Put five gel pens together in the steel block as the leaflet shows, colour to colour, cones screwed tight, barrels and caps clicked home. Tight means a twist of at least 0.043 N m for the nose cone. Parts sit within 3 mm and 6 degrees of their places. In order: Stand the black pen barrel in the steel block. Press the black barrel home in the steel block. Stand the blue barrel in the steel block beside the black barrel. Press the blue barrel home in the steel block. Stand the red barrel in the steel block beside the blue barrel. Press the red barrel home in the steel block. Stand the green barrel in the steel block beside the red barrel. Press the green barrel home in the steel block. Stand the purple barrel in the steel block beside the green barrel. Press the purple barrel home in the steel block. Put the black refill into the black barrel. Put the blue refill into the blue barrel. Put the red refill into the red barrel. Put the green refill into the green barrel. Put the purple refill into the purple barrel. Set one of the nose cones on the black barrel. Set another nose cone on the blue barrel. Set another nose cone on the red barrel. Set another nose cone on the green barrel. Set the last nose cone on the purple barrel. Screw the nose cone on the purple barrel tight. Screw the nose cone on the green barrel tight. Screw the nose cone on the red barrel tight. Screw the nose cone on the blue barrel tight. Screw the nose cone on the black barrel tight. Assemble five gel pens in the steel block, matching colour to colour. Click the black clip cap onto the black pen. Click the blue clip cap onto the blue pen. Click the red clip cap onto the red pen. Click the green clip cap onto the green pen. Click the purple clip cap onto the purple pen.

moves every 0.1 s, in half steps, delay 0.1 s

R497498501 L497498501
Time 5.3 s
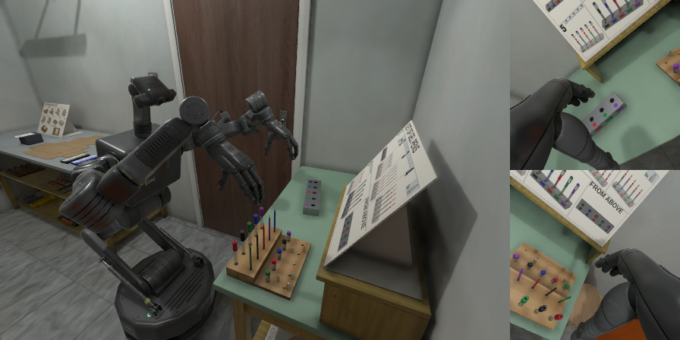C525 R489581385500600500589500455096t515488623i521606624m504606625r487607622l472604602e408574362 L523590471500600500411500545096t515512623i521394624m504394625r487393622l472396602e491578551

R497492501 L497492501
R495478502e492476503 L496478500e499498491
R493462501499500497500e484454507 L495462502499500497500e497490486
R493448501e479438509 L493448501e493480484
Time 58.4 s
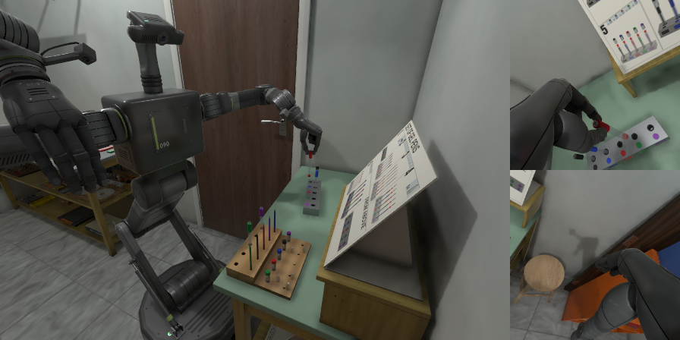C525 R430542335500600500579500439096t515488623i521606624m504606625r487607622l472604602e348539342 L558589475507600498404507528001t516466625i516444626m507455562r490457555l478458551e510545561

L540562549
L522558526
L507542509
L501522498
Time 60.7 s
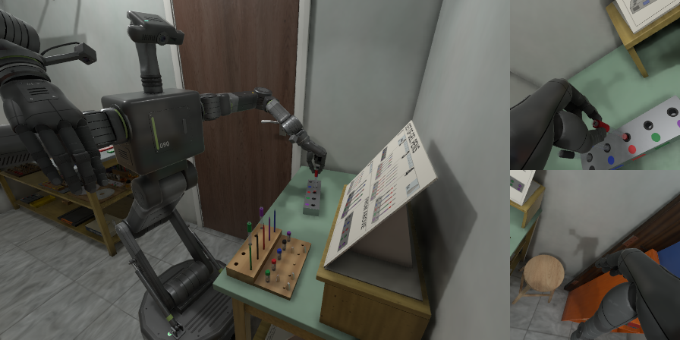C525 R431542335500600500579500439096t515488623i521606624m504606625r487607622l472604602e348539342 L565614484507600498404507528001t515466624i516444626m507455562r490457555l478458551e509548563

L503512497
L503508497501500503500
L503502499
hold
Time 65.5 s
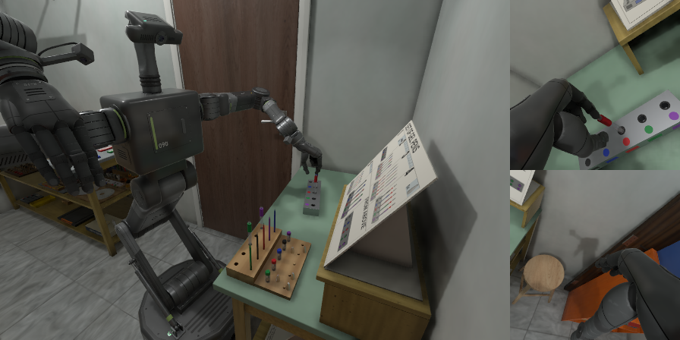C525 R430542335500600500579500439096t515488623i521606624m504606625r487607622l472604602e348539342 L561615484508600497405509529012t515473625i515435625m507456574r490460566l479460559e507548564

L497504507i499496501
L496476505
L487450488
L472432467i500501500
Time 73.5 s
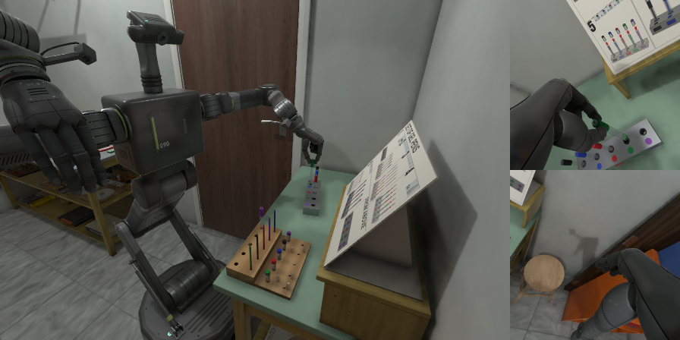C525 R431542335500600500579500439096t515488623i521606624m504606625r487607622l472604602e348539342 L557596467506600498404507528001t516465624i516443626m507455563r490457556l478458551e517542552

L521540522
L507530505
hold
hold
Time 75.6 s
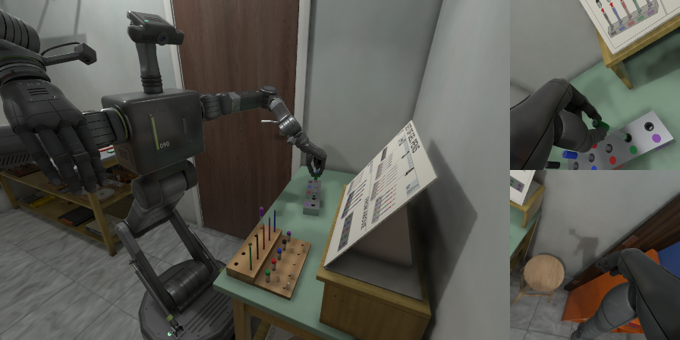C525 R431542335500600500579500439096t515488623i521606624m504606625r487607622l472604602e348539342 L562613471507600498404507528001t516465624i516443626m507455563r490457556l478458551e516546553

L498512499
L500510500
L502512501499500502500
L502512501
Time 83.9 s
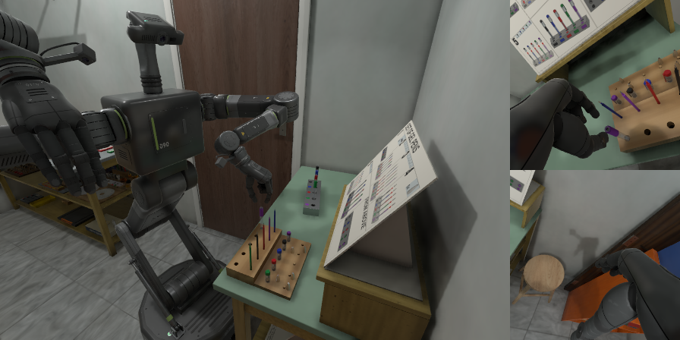C525 R431542335500600500579500439096t515488623i521606624m504606625r487607622l472604602e348539342 L503612423506600498404507528013t515473624i515434625m506456574r490459566l478461560e530545485

hold
hold
L499524502
L501548503
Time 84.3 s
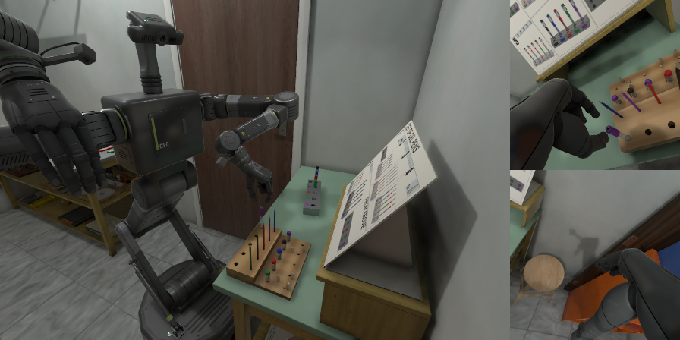C525 R431542335500600500579500439096t515488623i521606624m504606625r487607622l472604602e348539342 L503612424507600498404507528013t515473624i515434625m506456574r490459566l478461560e531545485

L501556503e496530490
L501540503
L499522502
hold
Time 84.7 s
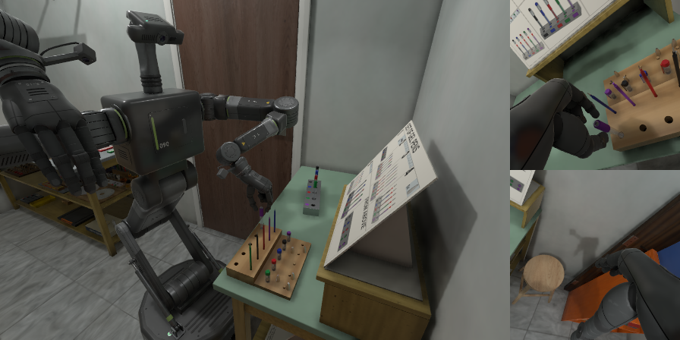C525 R431542335500600500579500439096t515488623i521606624m504606625r487607622l472604602e348539342 L503621424506600498404507528013t515473624i515434625m506456574r490459566l478461560e530550484

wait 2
Lt500495500i500505500
hold
Lt500495500i500505500
Lt500495500i501505500
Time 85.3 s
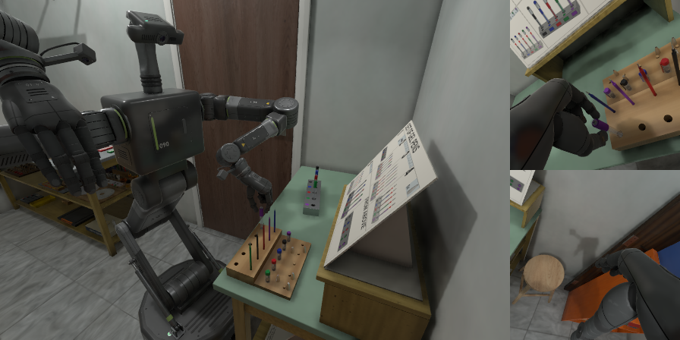C525 R431542335500600500579500439096t515488623i521606624m504606625r487607622l472604602e348539342 L503622424506600498404507528008t515470625i515437625m506456574r490459566l478461560e530551484

Lt500495500i501505500
Lt500495500i501505500
Lt500498499i500503499
Lt501494497i501507497m500500498r500500499l500499499
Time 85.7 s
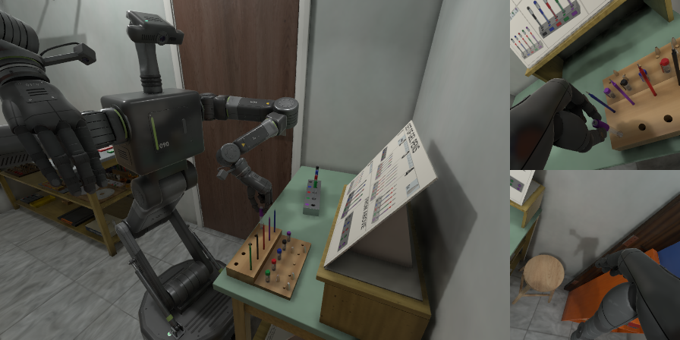C525 R430542335500600500579500439096t515488623i521606624m504606625r487607622l472604602e348539342 L503622424506600498404507528002t515466625i516441626m506456574r490459566l478461560e530551484

Lt501489496i501511496m500500497r500500497l501500497
Lt501488496m500500497l501499497
L501492503m500500497r500500497
L501478503m500500497r500500497l501499498
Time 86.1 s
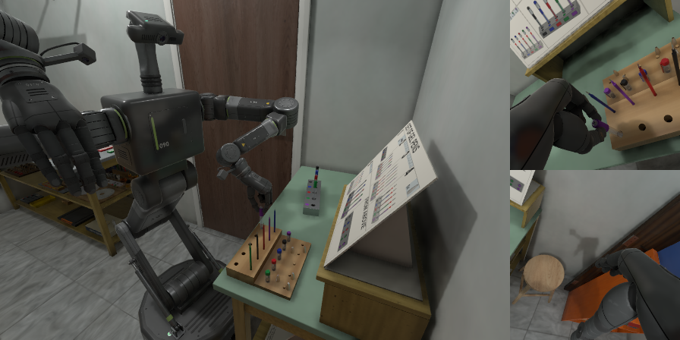C525 R431542335500600500579500439096t515488623i521606624m504606625r487607622l472604602e348539342 L503622424506600498404507528001t515465624i516443625m506456572r490459564l479461557e530551484

L502460501t502489497i502510496m500500497l500500498
L499446502m500500497r500500497l500500498
L505432504e502458512
L511422509m500500497r500499497l500499498e504448523
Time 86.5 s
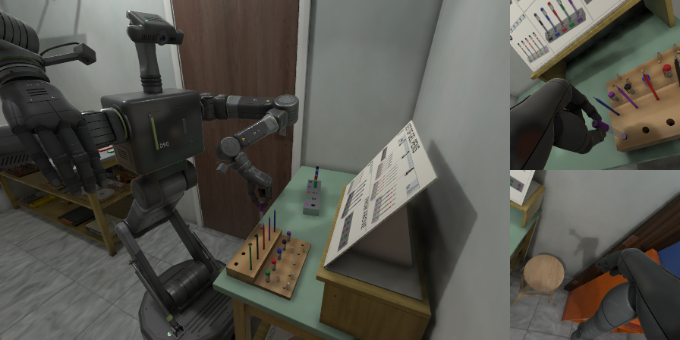C525 R431542335500600500579500439096t515488623i521606624m504606625r487607622l472604602e348539342 L503615424506600498404507528001t515465624i516443625m506456568r490460561l479460555e530548485

L530418521e507444551
L554420537m500500497r500499498l500499498e507448583
L575430550
L589444558m500499498r500499498l500499498
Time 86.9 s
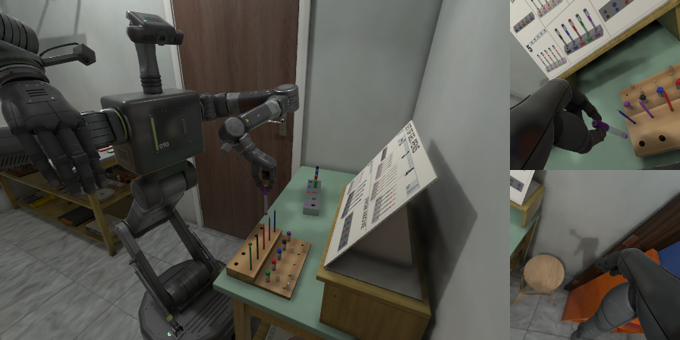C525 R430542335500600501579500439096t515488623i521606624m504606625r487607622l472604602e348539342 L509600427507600498404507528001t515465624i516443625m506456565r490459558l478459552e532537495

L595462563
L600474562
L602484563e476508611
L603494566e471510607
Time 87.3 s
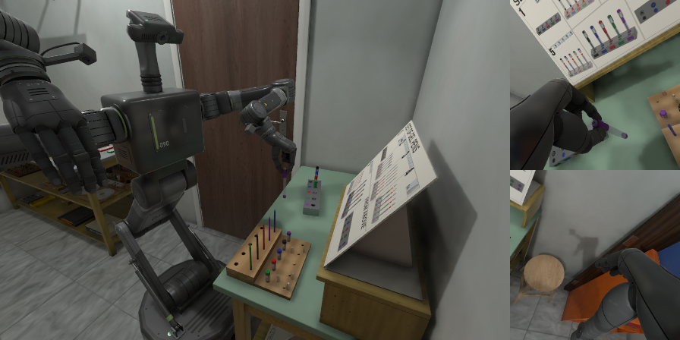C525 R431542335500600500579500439096t515488623i521606624m504606625r487607622l472604602e348539342 L527591439506600498404507528001t515465624i516443625m507455563r490458556l478458551e530535520

L601504565
L601516565
L591532559
L572544547
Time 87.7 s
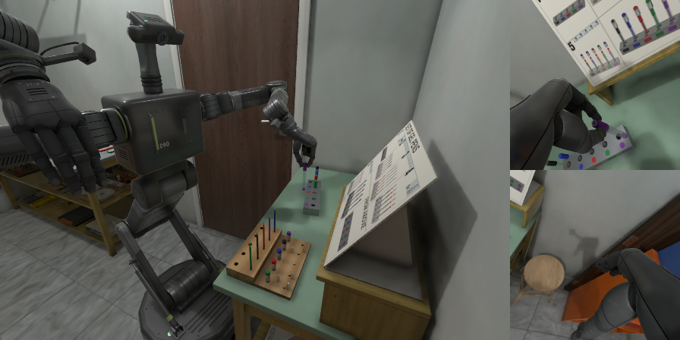C525 R431542335500600500579500439096t515488623i521606624m504606625r487607622l472604602e348539342 L547592452506600498404506528001t515465624i516443625m507455563r490458556l478458551e525538539

L546550530
L521544513
L506530502t503489497i501509497r499499500
L500514500
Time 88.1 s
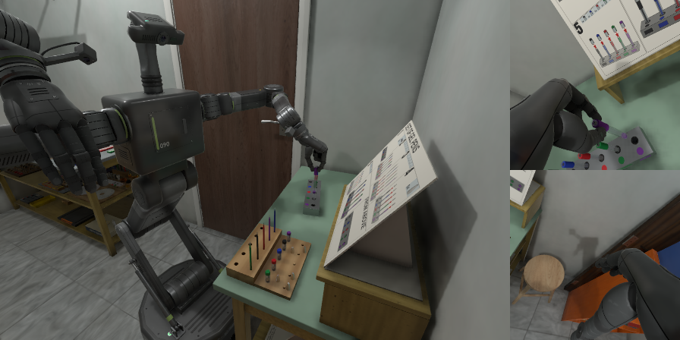C525 R431542335500600500579500439096t515488623i521606624m504606625r487607622l472604602e348539342 L558602459506600498404506528001t515465624i516443625m507455563r490458556l478458551e522543545

hold
hold
hold
hold
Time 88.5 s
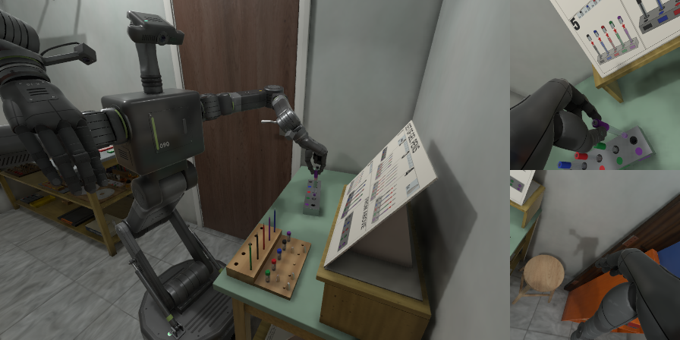C525 R431542335500600500579500439096t515488623i521606624m504606625r487607622l472604602e348539342 L558603459506600498404507528001t516465624i516442625m507455563r490457556l478458551e522543545

hold
L498500499
hold
L499500497
hold
L500498500
hold
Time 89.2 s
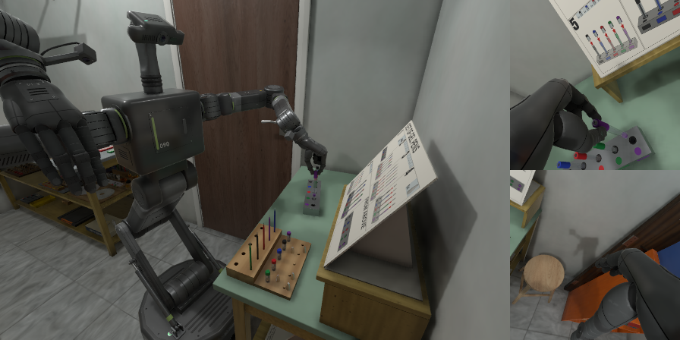C525 R431542335500600500579500439096t515488623i521606624m504606625r487607622l472604602e348539342 L558603458506600498404507528001t516465624i516442625m507455563r490457556l478458551e522543545

hold
L499522502
L500544504e502508494
L500552504e503508497
L501542503
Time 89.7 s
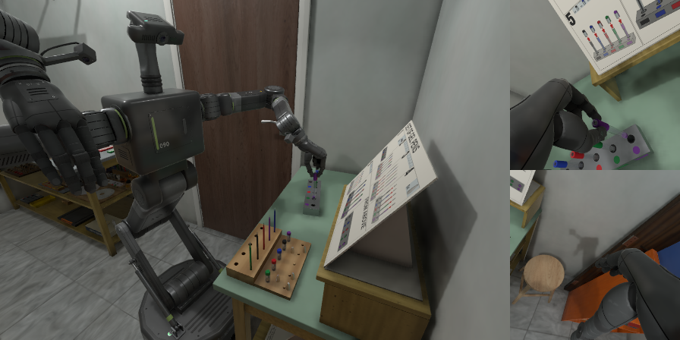C525 R431542335500600500579500439096t515488623i521606624m504606625r487607622l472604602e348539342 L558609459506600498404507528001t516465624i516442625m507455563r490457556l478458551e523545544

L500528500
L500514500
L499510502
L500510500
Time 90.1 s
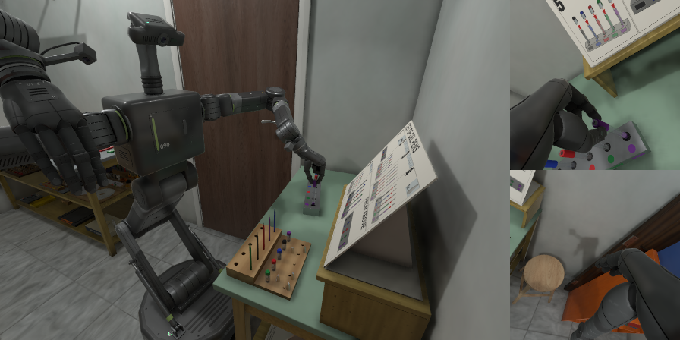C525 R431542335500600500579500439096t515488623i521606624m504606625r487607622l472604602e348540342 L558614459506600498404507528001t516465624i516442625m507455563r490457556l478458551e523546543

L503512499502500501500
L503512497503500503500
L503508497
hold
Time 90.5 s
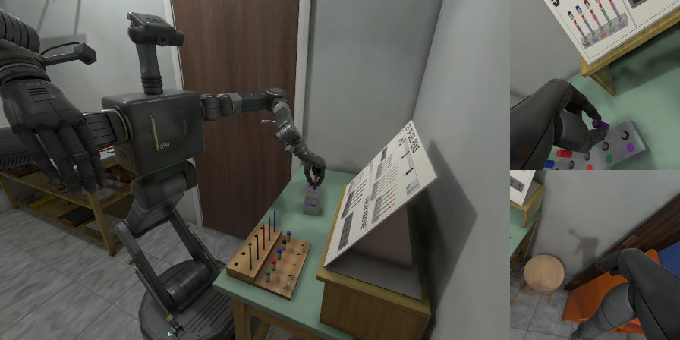C525 R431542335500600500579500439096t515488623i521606624m504606625r487607622l472604602e348540342 L558616459505600499404506528001t516465624i516442625m507455563r490457556l478458551e524546542

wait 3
Lt500495498i501505498
Lt499500500i500501500
Lt500501500i500499500
Lt501501500i500498500
Lt501502500i500498500
Lt500503500i499497500
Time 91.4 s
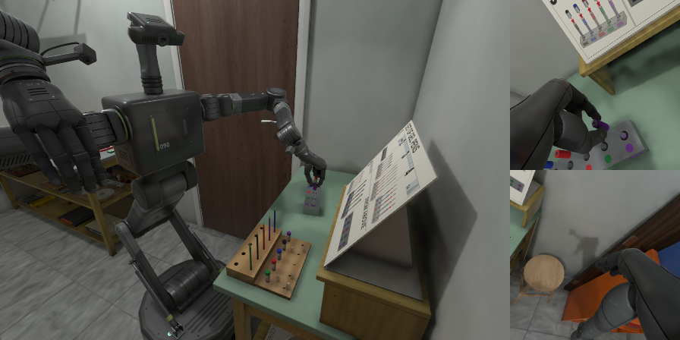C525 R431542335500600500579500439096t515488623i521606624m504606625r487607622l472604602e348540342 L558617458505600499404505528004t516467624i516440625m507455563r490457556l478458551e524546542

Lt500506500i499494500m500502503r500501504l500501503
Lm500501503
Lt500503500m500501507r500502507l501502506
Lr500500504l500501503
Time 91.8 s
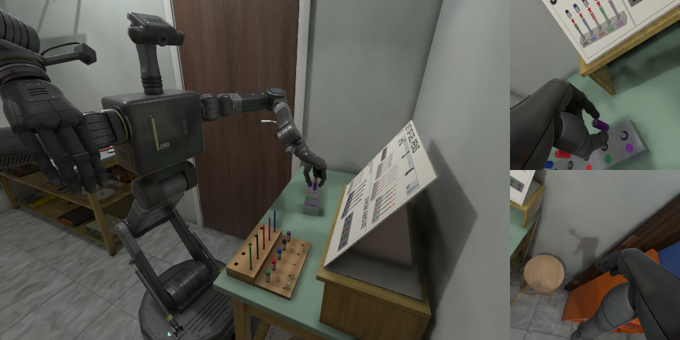C525 R431542335500600500579500439096t515488623i521606624m504606625r487607622l472604602e348540342 L558617458505600499404505528012t516472624i515435625m507456566r490458560l478459553e524546542

L499490502t499500500m500500503r500499503l500500503
L499476502m500500502r500500502l500500502
L497462501m500500502
L496456500
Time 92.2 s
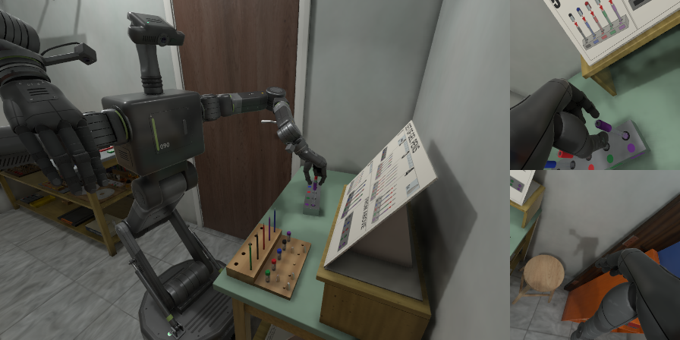C525 R431542335500600500579500439096t515488623i521606624m504606625r487607622l472604602e348540342 L558614459505600499404505528012t515473624i515434625m507457571r490459564l478460558e524546542

L488462504m500500502r500501501l501500501
L475480509m499500502
L473496508m499500502r500501501
L483504504r500500501l500501501
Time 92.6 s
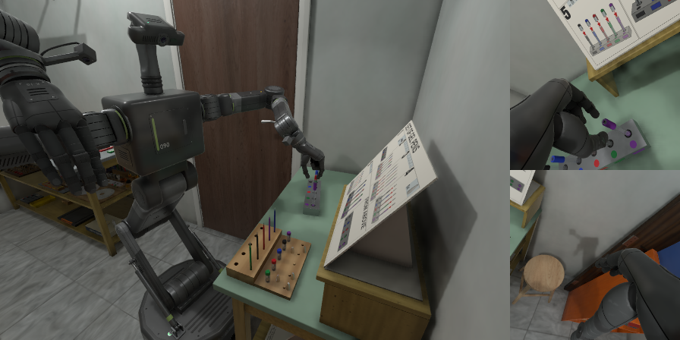C525 R431542335500600500579500439096t515488623i521606624m504606625r487607622l472604602e348540342 L554608460505600499404505528012t515473624i515434625m506457573r490460565l479460559e522545545

L495504502
L500502500
hold
L500500500
hold
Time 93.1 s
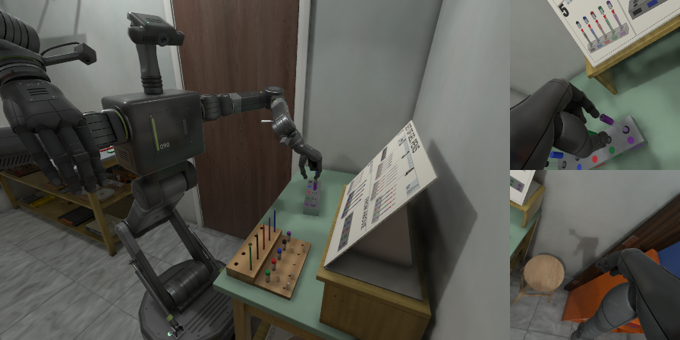C525 R431542335500600500579500439096t515488623i521606624m504606625r487607622l472604602e348540342 L553609460505600499404505528012t515473624i515434625m506457574r490460566l478461560e522545545

hold
L500508500
L501516498
L502518501
L502518501e502498494
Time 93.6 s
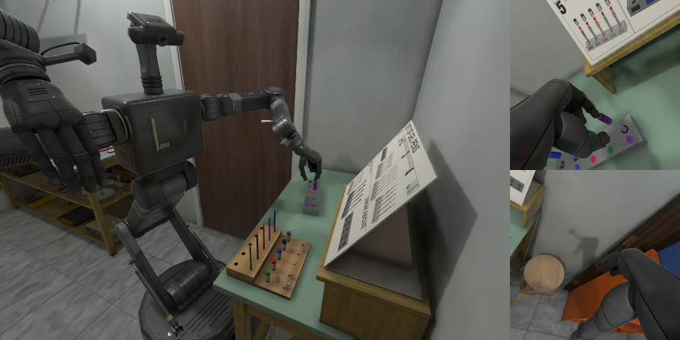C525 R431542335500600500579500439096t515488623i521606624m504606625r487607622l472604602e348540342 L553611460505600499404505528012t515473624i515434625m506457574r490460566l478461560e522546545

L499522502
L499530502
L498532504
L500534506
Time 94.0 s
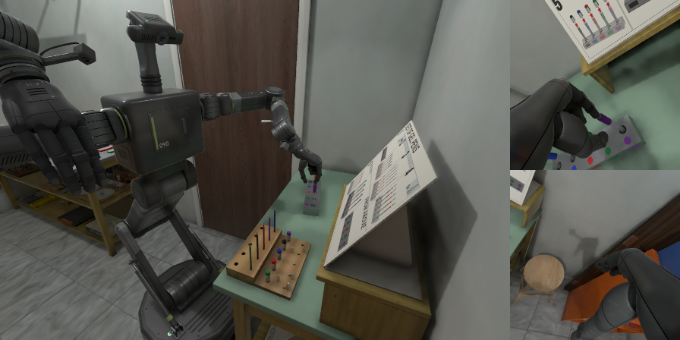C525 R430542335500600500579500439096t515488623i521606624m504606625r487607622l472604602e348539342 L554613459506600498404507528011t515473624i515435625m506457574r490460566l478461560e523546544

L499538508i499497501
L501536509
hold
L497528507i499496502
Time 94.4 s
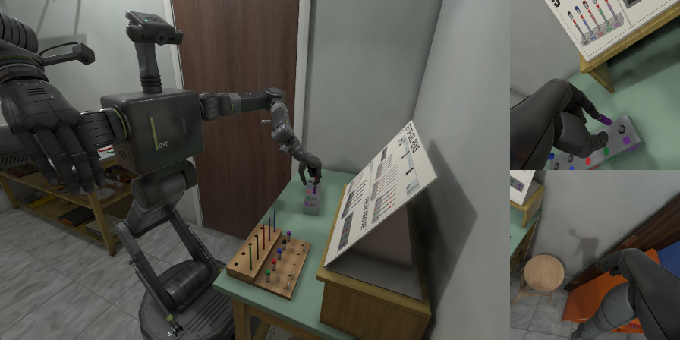C525 R430542335500600500579500439096t515488623i521606624m504606625r487607622l472604602e348539342 L554616460508600498404508528011t515473624i515436624m506457574r490460566l478461560e523547544

Li499496502
Li499495502
hold
L500514506t500499500i500500501
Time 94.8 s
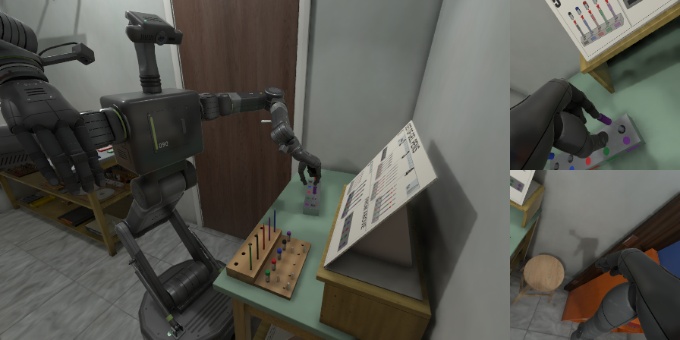C525 R430542335500600500579500439096t515488623i521606624m504606625r487607622l472604602e348539342 L554615460508600498404508528012t515473624i515434625m506457574r490460566l478461560e523547544

L500488506t501491498i501508498m500500499r500500499l501500499
L494462498t502479494i503520494m500500497r500500497l501499498
L484438481t503470488i505529487l501500497
L465434458t502479491i503520491m500500497r500500497l501500497e517472464
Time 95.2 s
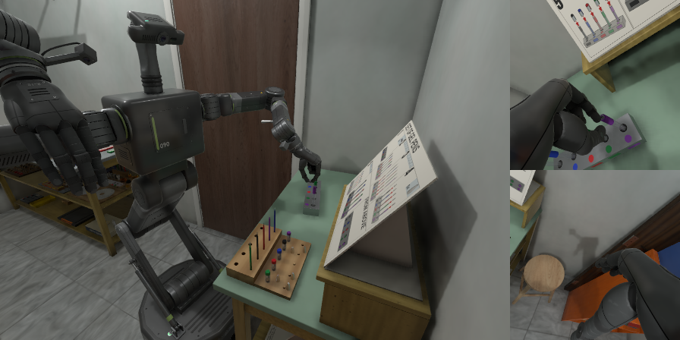C525 R431542335500600500579500439096t515488623i521606624m504606625r487607622l472604602e348539342 L552609459505600499404505528000t516458621i517448622m506457571r490460564l479461558e523545544

L449446434t499511504i498489504m500500502r500500502l500500502e529472434
L438460419501500498500t498513504i495488504m500500504r500500502l500500502e536474413
L435472411e535480398
L433482410t500506501r500500501l500500501e530480389
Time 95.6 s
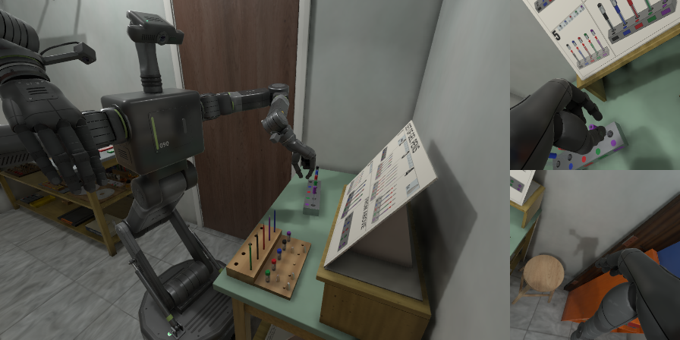C525 R430542335500600500579500439096t515488623i521606624m504606625r487607622l472604602e348539342 L542601446506600499404506528004t515466624i517439625m506457574r490460565l479461559e527541534

L433488410i499499500r500500501e522488382
L431492409498500499500i499500500e515492379
L431498409e506498375
L431498409e497500376
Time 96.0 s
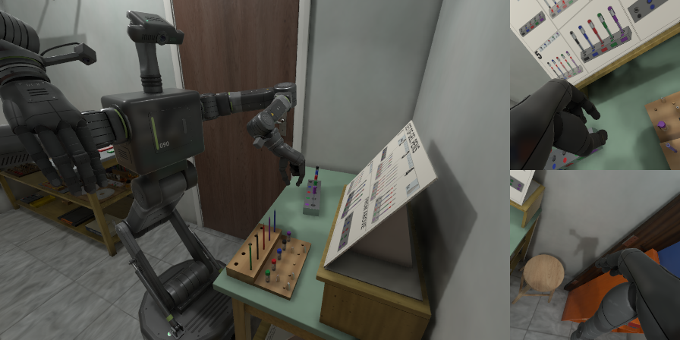C525 R431542335500600500579500439096t515488623i521606624m504606625r487607622l472604602e348539342 L529599428506600499404507528008t515470624i516437625m506457575r490460566l479461559e532538511

L431502409t500499500e486498375
L432506412498500499500
L430506411
L432514414
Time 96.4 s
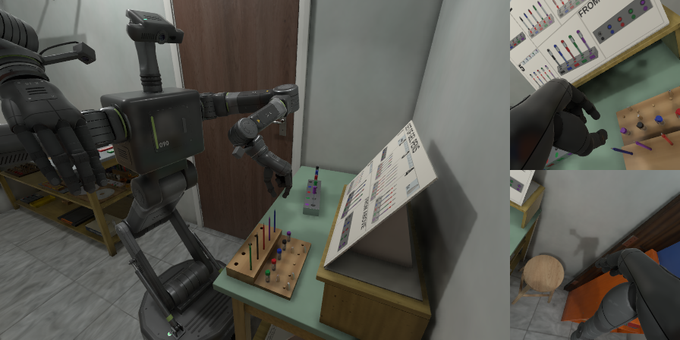C525 R430542335500600500579500439096t515488623i521606624m504606625r487607622l472604602e348539342 L514600407507600498404507528007t515469624i515437625m506457575r490460566l479461559e529539480

L432512412e456512391
L438518419499500497500e452512400
L444524430e451516413
L461528452
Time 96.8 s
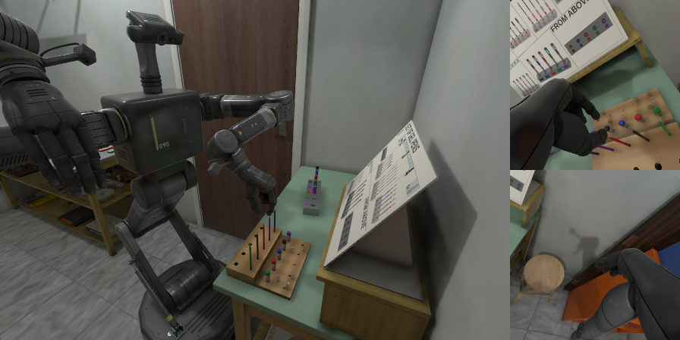C525 R431542335500600501579500439096t515488623i521606624m504606625r487607622l472604602e348539342 L502604390508600498404508527007t515469624i515437625m506457575r490460566l479461559e520542460

L481532477
L495528496
L501514503
hold
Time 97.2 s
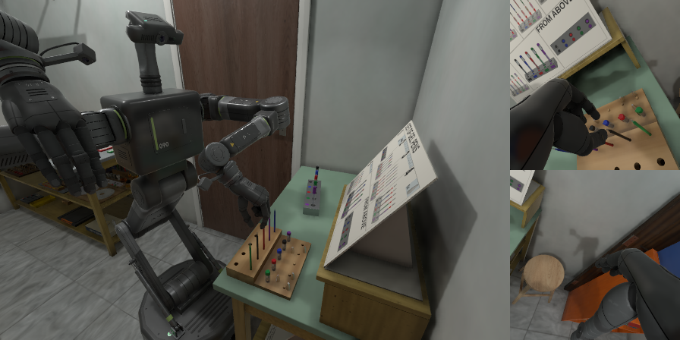C525 R431542335500600500579500439096t515488623i521606624m504606625r487607622l472604602e348539342 L499609387508600498404508527007t515469624i515437625m506457575r490460566l479461559e518545457

hold
hold
hold
hold
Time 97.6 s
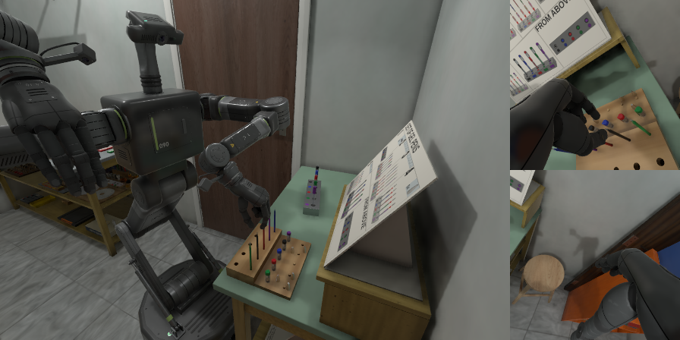C525 R431542335500600500579500439096t515488623i521606624m504606625r487607622l472604602e348539342 L499610387508600498404508528007t515469624i515437625m506457575r490460566l479461559e518546457

hold
hold
L500498504
hold
L500498504
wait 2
L501524503
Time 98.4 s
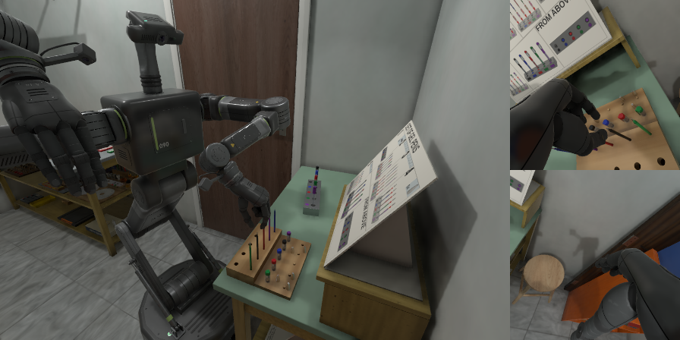C525 R431542335500600500579500439096t515488623i521606624m504606625r487607622l472604602e348539342 L499610387508600498404508528007t515469624i515437625m506457575r490460566l479461559e518546457

L501546503
L499554502
L499540502
L499522502
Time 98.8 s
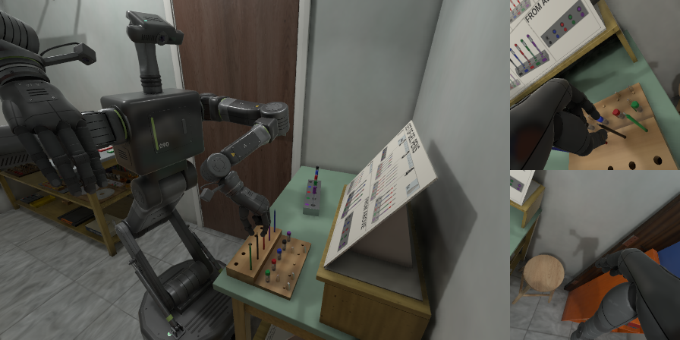C525 R431542335500600500579500439096t515488623i521606624m504606625r487607622l472604602e348539342 L499618387508600498404508528007t515469624i515437625m506457575r490460566l479461559e517550456

hold
hold
hold
Lt500496500i501504500
hold
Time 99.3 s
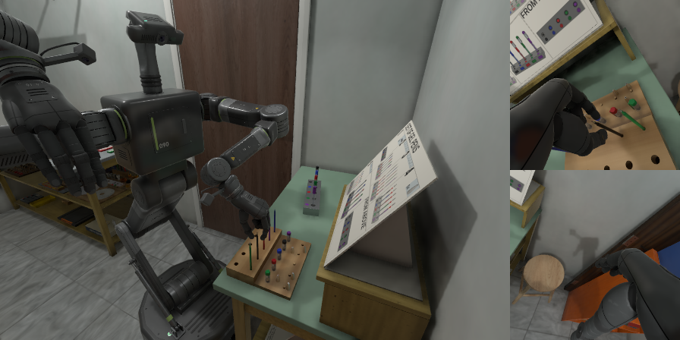C525 R431542335500600500579500439096t515488623i521606624m504606625r487607622l472604602e348539342 L499620387508600498404508528007t515469624i515437626m506457575r490460566l479461559e517552456

Lt500496500i500505500
Lt500496500i500505500
Lt500496500i500505500
Lt500496500i501505500
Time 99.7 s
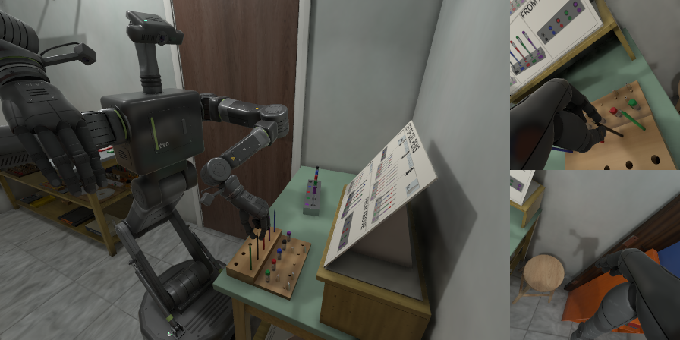C525 R431542335500600500579500439096t515488623i521606624m504606625r487607622l472604602e348539342 L499620387508600498404508528000t515463624i516444626m506457575r490460566l479461559e517552456

Lt500496500i501505500
Lt500497499i501504498m500500499
Lt500493497i501508496m500500498r500500498l500500498
Lt501489496i502511495m500500497r500500497l501500497
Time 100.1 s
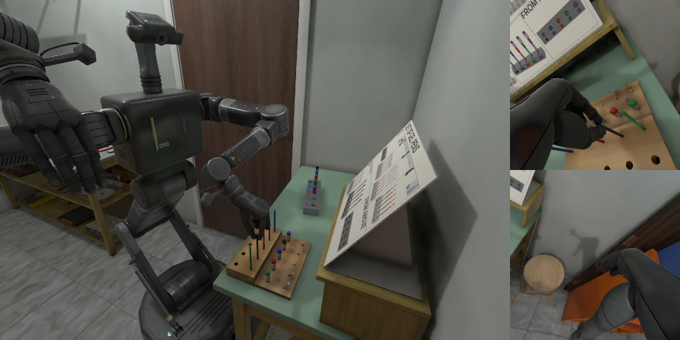C525 R431542335500600500579500439096t515488623i521606624m504606625r487607622l472604602e348539342 L499620387508600498404508528000t515462625i517446626m506457574r490460566l479461559e517552456

L501492503m500500497e499488497
L501478503t502492497i501508497m500500497r500500497l501499497
L499460502t502495499i500505499m500500497r500500497
L498446504t502497499i500504499m500500497l500500498
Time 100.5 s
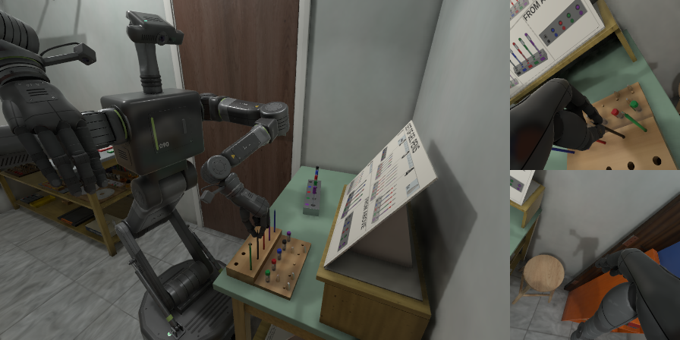C525 R431542335500600500579500439096t515488623i521606624m504606625r487607622l472604602e348539342 L499617387508600498404509528000t515461624i517446625m506457570r490460562l479460556e517550456

L500432504m500500497r500499498l500499498
L502418505m500499498
L506404511e505444513
L511394520e510438523
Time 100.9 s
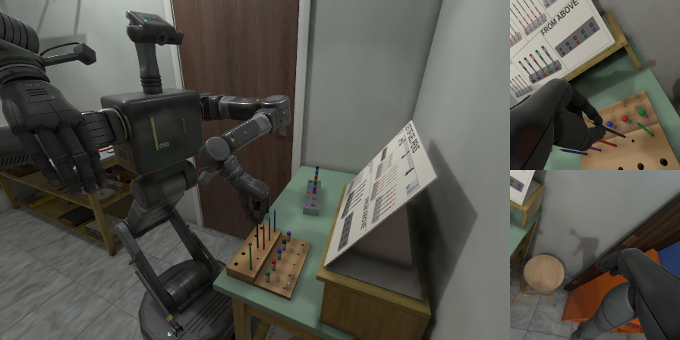C525 R431542335500600500579500439096t515488623i521606624m504606625r487607622l472604602e348539342 L499603388508600498404509528000t516462624i517446625m506456567r490459560l479459553e518544458

L518390531e516434539
L525392545t501495498e516424552
L535400557t501493498i501505498m500500499r500499499e516416567
L541410569t501495498i500504498e521430582
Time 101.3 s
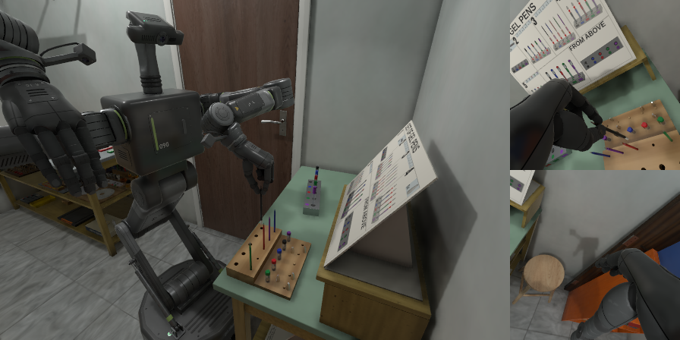C525 R431542335500600501579500439096t515488623i521606624m504606625r487607622l472604602e348539342 L503582394508600497404509528000t516462624i517446625m506456567r490459559l479459553e521531465

L547424580t501496499i500503499e525456592
L552436588e526474601
L555448592t501495499i501504499e524486609
L558460597t501496499e521496617
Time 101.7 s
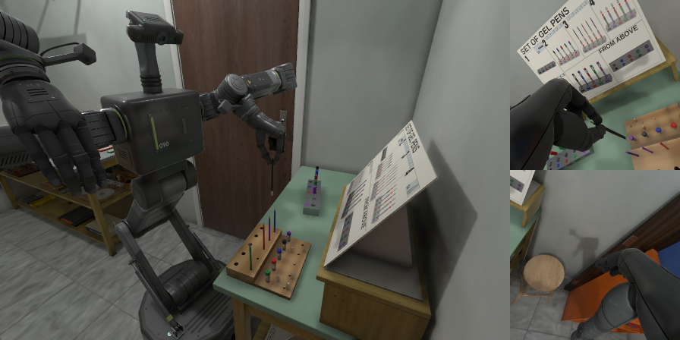C525 R431542335500600500579500439096t515488623i521606624m504606625r487607622l472604602e348539342 L513568410508600497404509528000t516462624i516446625m506456566r490458559l479459553e526520484

L561468600e515504621
L562478601m500500501e508510624
L562486601i500505498
L562494603t501494498i501506498m501500500
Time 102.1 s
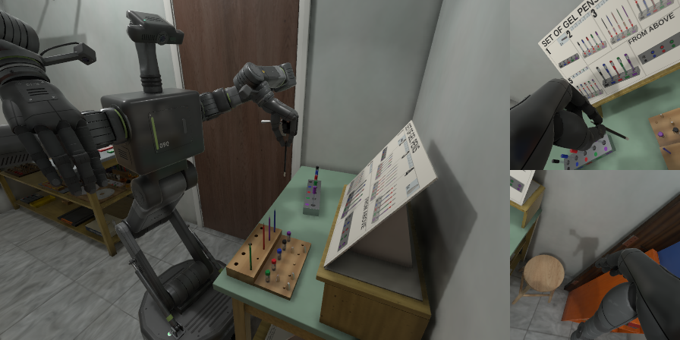C525 R431542335500600500579500439096t515488623i521606624m504606625r487607622l472604602e348539342 L525562430508600497404509528000t516462624i517446626m506456566r490458559l479459553e528521508

L563496604t501493498i501507498m500500498
L563502604t501492497i501508497m500500497r499499498l500500499
L562508601t501491497i501509497l500499498
L562512601t501490496i501510496
